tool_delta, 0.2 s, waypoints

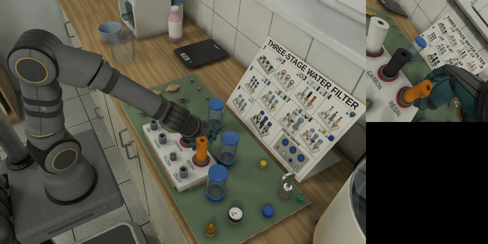R 53 692 572, 0 100 0, 79 0 61, 44, tips 13 11 105, 18 68 105, 3 68 105. Base. Camera 822, 0 72 69, 100 1 0

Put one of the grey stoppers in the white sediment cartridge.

R501500476500500500501t500500500i500500500m500500500
